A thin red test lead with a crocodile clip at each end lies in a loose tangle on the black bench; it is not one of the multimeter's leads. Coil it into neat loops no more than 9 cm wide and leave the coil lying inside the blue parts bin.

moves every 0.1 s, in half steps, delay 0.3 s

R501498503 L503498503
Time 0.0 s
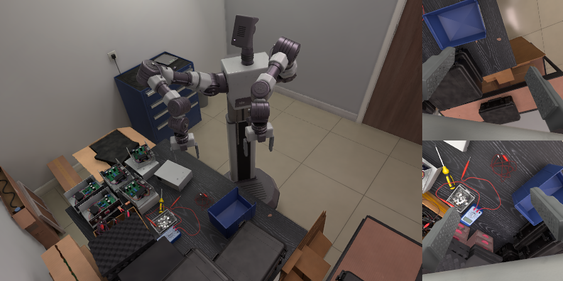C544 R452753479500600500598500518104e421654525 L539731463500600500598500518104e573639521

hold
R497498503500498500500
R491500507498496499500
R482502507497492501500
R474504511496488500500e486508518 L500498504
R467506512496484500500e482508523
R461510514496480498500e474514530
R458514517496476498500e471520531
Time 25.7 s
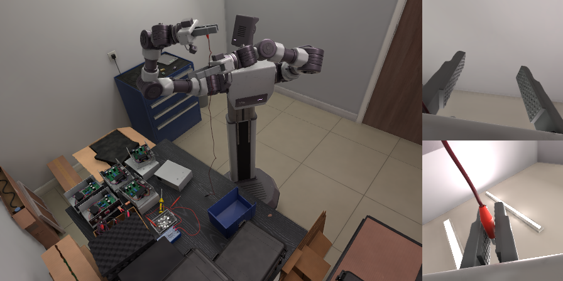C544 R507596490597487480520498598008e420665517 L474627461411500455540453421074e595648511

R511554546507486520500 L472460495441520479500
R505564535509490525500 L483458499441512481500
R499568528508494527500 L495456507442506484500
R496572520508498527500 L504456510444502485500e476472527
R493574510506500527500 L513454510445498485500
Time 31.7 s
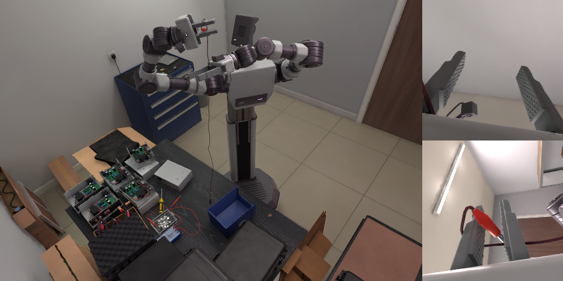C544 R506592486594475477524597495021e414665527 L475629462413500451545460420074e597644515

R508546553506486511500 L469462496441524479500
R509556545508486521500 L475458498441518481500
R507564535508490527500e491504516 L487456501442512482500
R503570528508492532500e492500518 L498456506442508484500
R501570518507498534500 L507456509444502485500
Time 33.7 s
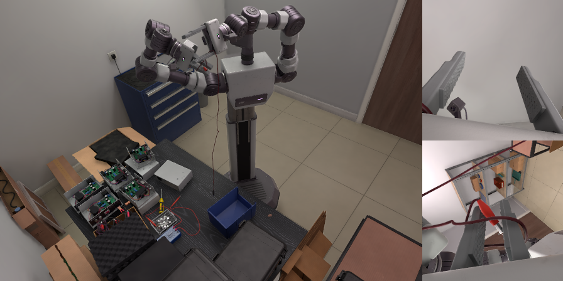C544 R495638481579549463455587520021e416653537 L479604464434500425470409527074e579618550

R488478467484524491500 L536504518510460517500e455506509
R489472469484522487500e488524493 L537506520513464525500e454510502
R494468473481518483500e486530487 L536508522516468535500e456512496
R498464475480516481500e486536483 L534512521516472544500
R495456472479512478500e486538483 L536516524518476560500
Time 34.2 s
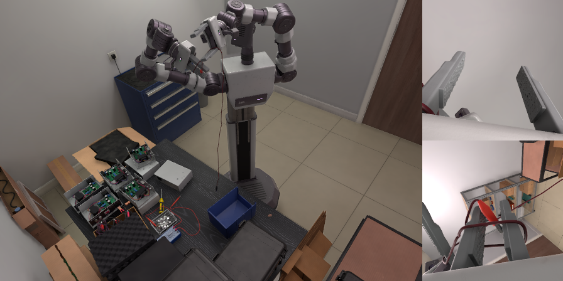C544 R491634472572540443463591518021e415655537 L486605467462499408473404512075e570618554

R494450469479510474500e488538482 L535522530519480573500e480504511
R495442470478506471500e487538484 L534528532521486589500e494502499
R503436477478502471500 L529536528521492603500e507498499
R510432487480498470500 L522542520526502613500e523496492
R516432494482494471500 L515548515527510616500e536498483
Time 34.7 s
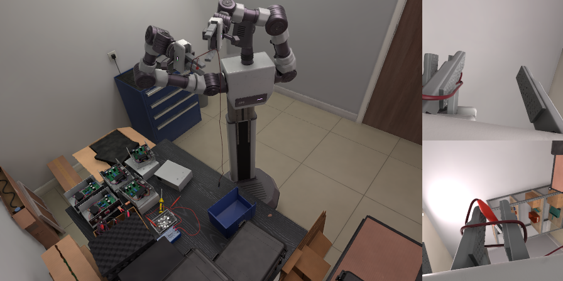C544 R490624464571516431482598505021e412663533 L494609473480499402524403496074e566619555

R526430500485488474500 L507550509528518608500e548506458
R534432506490482478500 L497548503528526592500
R542438514493478482500 L482544490526534572500
R544446523494474484500 L472538479522540555500
R540460534496472490500 L463528474517544536500e568560396
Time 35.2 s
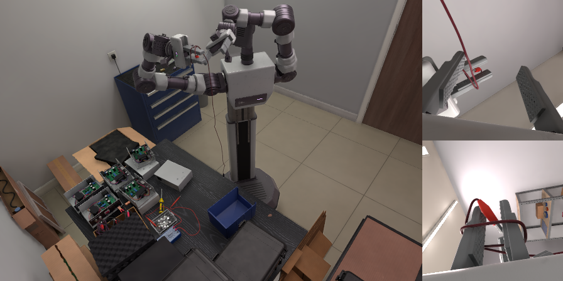C544 R493608462576491436505600492021e412665530 L496620475470500404587460473074e576619547

R534470543497472492500 L460518476513546521500
R527482544500474496500 L464508482504542506500
R520490539501478498500 L471500492496536498500
R512494529 L483496499494522498500
R506496516 L494496504496510498500
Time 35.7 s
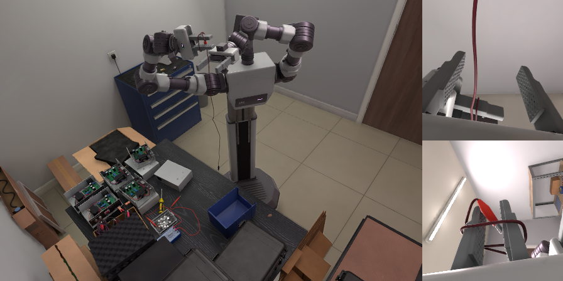C544 R502599468587482454515598492021e415665526 L488627469440501420580491440074e592632526

hold
hold
hold
hold
hold
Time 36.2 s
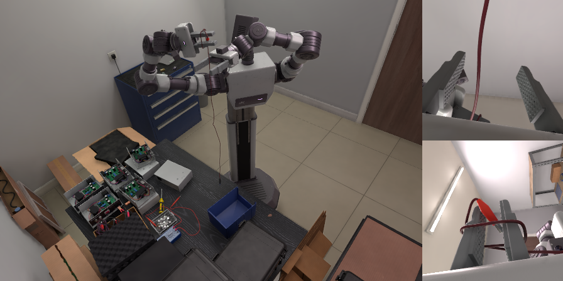C544 R503599472589482459516598493021e415665525 L485627469432500426573488433074e595636522

R504498500 L504496500
R504498502
hold
hold
hold
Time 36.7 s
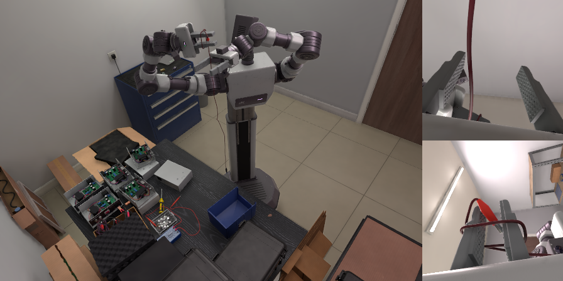C544 R504599471589483459516598493021e415665525 L486627468433500426573488433074e596636522

hold
hold
hold
hold
hold
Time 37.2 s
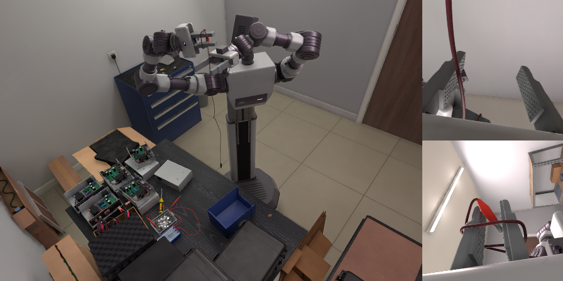C544 R503599471589483459516598493021e415665525 L486627468433500426573488433074e596636522

hold
R506494511500498500500 L500500500498504499500
R507490518500494500500 L495502496497508497500
R509482525498492499500 L491508492493512495500
R507478529499488497500 L486510492491518492500
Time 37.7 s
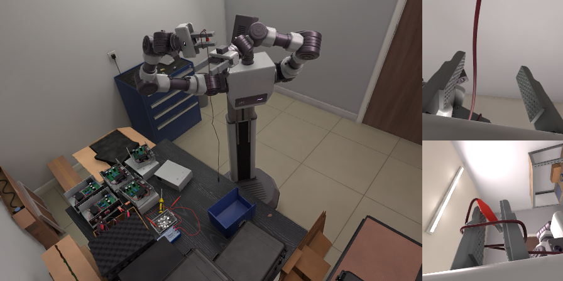C544 R504599471589483459516598493021e415665525 L485627468432500427573488432074e596636522

R508476536499486497500 L479512489488522488500
R510478543501484498500 L475508487484526487500
R512482553500482500500 L469504487478530484500
R511492557502480501500 L466496488471532481500
R512504559503480503500 L464488487464532478500e480518485
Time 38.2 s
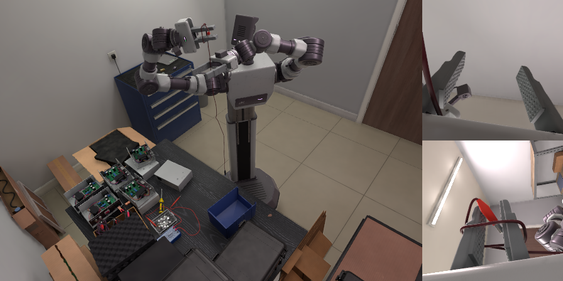C544 R505594478593481468518598494021e416664524 L481629464422500438561477424074e598642516

R510514559505482504500 L464482487459530478500e471508492
R509526560504482506500 L465474490451528477500
R507536560507482509500 L466470492447526477500
R507548551506484516500e486514513 L470462494441522479500
R507554544507488520500 L476458496441518481500
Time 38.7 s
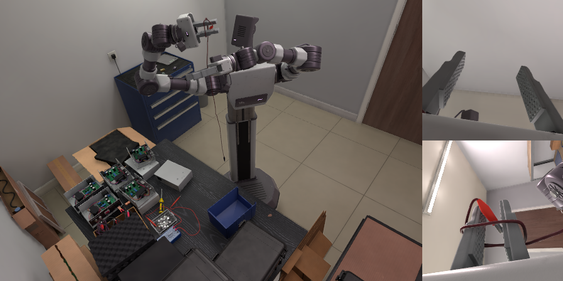C544 R507596491597484482516599500021e415665525 L472627460409500459534445424074e593646513

R506564537507490525500 L486456503441514481500
R503568529509494525500 L497456507442508484500
R498568519508496527500 L507456509444502485500
R496564509506500527500 L509460508445496485500
R492562499505504528500 L514460508448490484500
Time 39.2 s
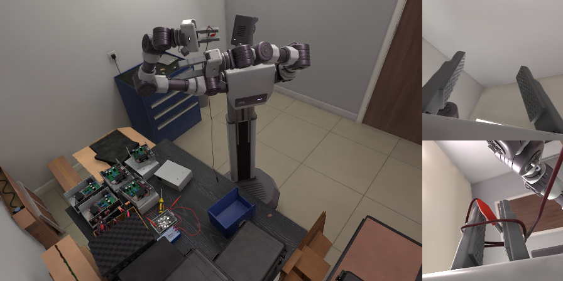C544 R507612501600503491498600508021e412668528 L466617459404500473511409460074e583643515

R489562491503508528500 L513464510451486483500
R484558482503512528500 L517466512452480484500e498458545
R482556475503514528500 L519470512453476482500
R479550467503516529500 L523474512458470482500
R479546463500518530500 L526476511463468480500
